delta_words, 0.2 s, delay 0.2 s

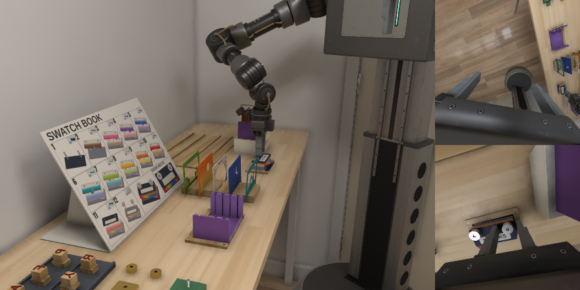R 153 445 1349, 0 100 0, 34 0 94, 38. L 356 14 730, 0 100 0, -61 0 79, 110. Base. Camera 494, 0 30 95, 100 0 0

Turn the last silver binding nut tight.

R right 25 up 48 near 30 tipaway 0 L right 0 B500500500
